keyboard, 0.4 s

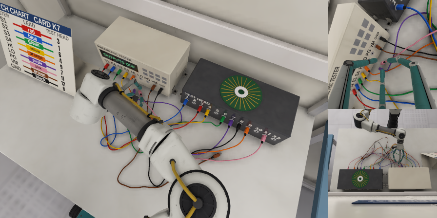R -112 653 400, 33 73 59, -36 68 -64, 36, tips 0 -24 200, 21 12 200, -21 12 200. Base. Camera 724, 0 89 45, 100 0 0

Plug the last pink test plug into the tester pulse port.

> d1 f2 w3 k4 q8 l2
